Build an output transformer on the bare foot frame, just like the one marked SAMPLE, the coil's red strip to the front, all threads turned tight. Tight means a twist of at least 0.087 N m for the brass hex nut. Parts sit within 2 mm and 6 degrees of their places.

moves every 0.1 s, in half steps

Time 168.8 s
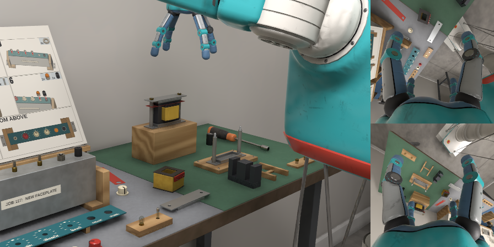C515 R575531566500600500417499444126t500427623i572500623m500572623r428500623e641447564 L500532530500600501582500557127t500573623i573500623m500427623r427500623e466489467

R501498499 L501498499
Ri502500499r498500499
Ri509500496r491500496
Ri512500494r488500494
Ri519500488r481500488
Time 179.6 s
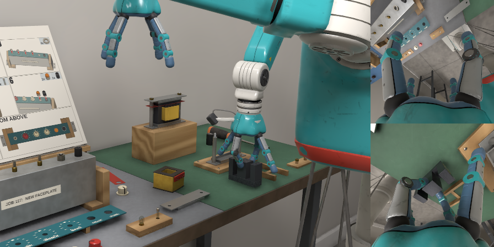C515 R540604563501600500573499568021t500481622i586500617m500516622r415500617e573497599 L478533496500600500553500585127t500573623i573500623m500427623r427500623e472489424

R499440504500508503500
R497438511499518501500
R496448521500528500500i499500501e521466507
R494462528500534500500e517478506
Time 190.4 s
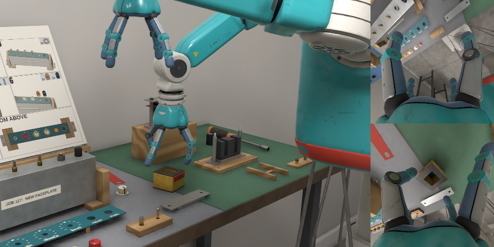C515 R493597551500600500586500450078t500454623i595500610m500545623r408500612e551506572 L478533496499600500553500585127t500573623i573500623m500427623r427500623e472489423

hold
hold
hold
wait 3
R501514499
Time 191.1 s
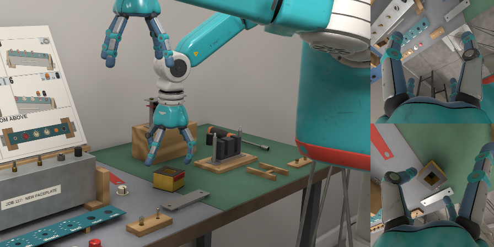C515 R493597551500600500586500450078t500454623i595500610m500545623r408500612e551506572 L478533496499600500553500585127t500573623i573500623m500427623r427500623e472489423

R503530497499502501500
R504534496
R504530499
R501526499
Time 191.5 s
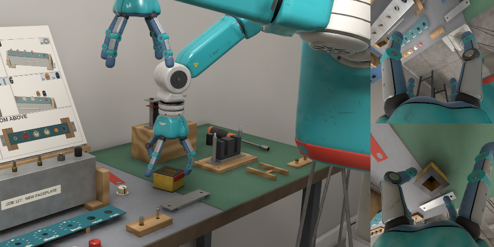C515 R493605551500600500586500449078t500454623i595500610m500545623r408500612e551512571 L478533496499600500553500585127t500573623i573500623m500427623r427500623e472489423

R501520499
R503508500501500501500
hold
hold
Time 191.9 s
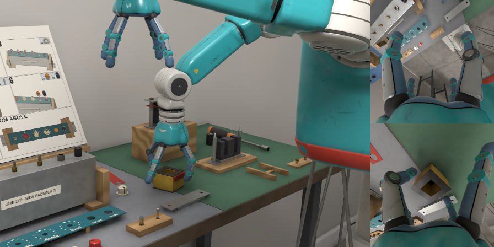C515 R494608551500600500586500449078t500454623i595500610m500545623r408500612e551514571 L478533496499600500553500585127t500573623i573500623m500427623r427500623e472489423

Rt500504500i501500499m500496500
Rt500505500m500495500
Rt500505500m500495500
Rt500505500i502500498m500495500
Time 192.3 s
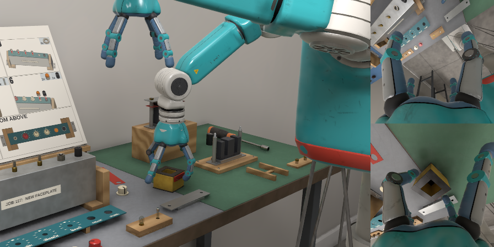C515 R493608551500600500586500449070t500459623i594500610m500541623r408500612e551514571 L478533496499600500553500585127t500573623i573500623m500427623r427500623e472489423

R501498499t500505500m500495500
Rt500505500m500495500
Rt500505500m500495500
Rt500505500m500495500
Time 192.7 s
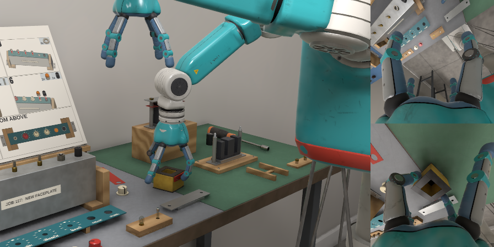C515 R493608551500600500586500449060t500464623i594500610m500537623r408500612e551514571 L478533496499600500553500585127t500573623i573500623m500427623r427500623e472489423

Rt500504499i502500498m500494499
Rt500510497i499500500m500484495r498500498
Rt500517494i497500503m500475491r501500501
Rt500518494i495500504m500475491r503500503
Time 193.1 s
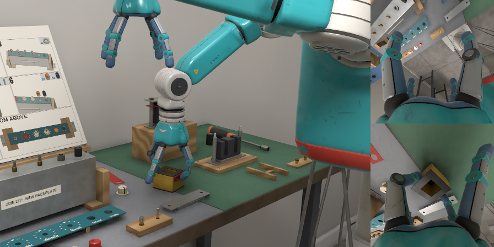C515 R493608551500600500586500449053t500466623i592500613m500532622r409500613e551514571 L478533496499600500553500585127t500573623i573500623m500427623r427500623e472489423

Rt500519494i495500503m500477492r504500503
Ri496500503m500478493r504500503
Ri495500503r504500503
Ri494500504
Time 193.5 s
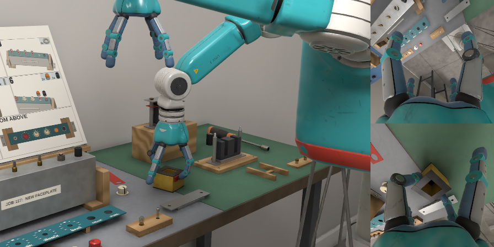C515 R493607551500600500586500449052t500466623i587500616m500532621r413500616e551514571 L478533496499600500553500585127t500573623i573500623m500427623r427500623e472489423

Ri496500502
R501496499i496500502
R501484499
R503468503t500518494i496500502m500476492
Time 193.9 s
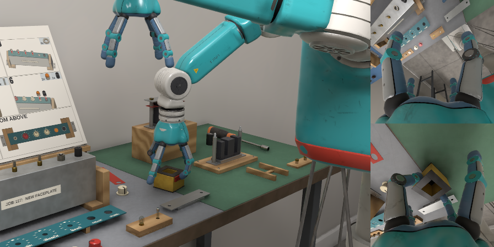C515 R494607551500600500586500449053t500467623i581500619m500533622r415500618e551513571 L478533496499600500553500585127t500573623i573500623m500427623r427500623e472489424

R514450520501504501500
R530440535500506500500
R544440552500508500500i497500501
R551444562500508500500
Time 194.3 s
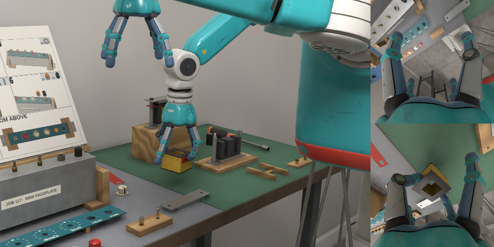C515 R499596558500600500584501446053t500467623i578500621m500533623r415500618e555502580 L478533496500600500553500585127t500573623i573500623m500427623r427500623e472489423

R556446568500510500500
R559446571500510500500
R561446572500510500500
R559448571499510499500
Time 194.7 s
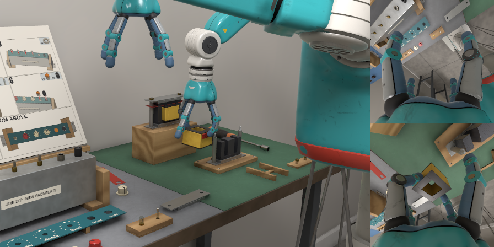C515 R512585574499600500580501439053t500467623i576500622m500533623r415500618e568490593 L478533496500600500553500585127t500573623i573500623m500427623r427500623e472489423

R559452571499510499500
R559460571500510500500
R558474569500510500500e561476533
R552492564501508499500
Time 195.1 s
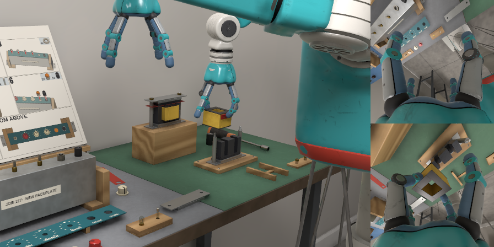C515 R523578588499600500575501434053t500467623i576500621m500533623r415500618e583483603 L478533496500600500553500585127t500573623i573500623m500427623r427500623e472489423

R544518550501508499500
R532540535
R517546520500502500500
R507538507
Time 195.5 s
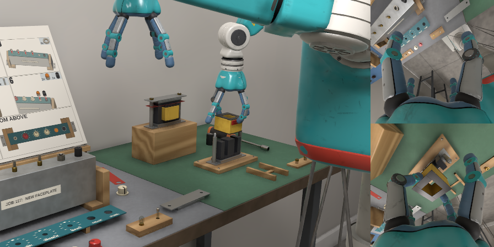C515 R531584598500600500572500431053t500467623i576500621m500533623r415500618e587487606 L478532496499600500553500585127t500573623i573500623m500427623r427500623e472489423

R503520500
hold
R501496499
hold
